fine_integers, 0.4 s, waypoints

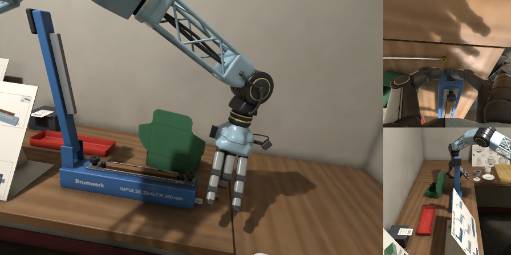R 792 -203 70, -8 10 -99, -93 -36 4, 16, tips 0 -21 158, 30 124 157, 0 19 160, -30 119 162. Camera 201 -344 437, 87 36 -34, 43 -90 12
79178,-20269,6987,-25542,17581,1870,1620,0,-2083,15807,3034,12438,15733,0,1867,16018,-3034,11857,16231

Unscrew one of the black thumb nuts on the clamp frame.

79215,-20196,5970,-25517,17603,1800,1599,0,-2069,15812,3034,12569,15682,0,1872,16054,-3034,12457,15731
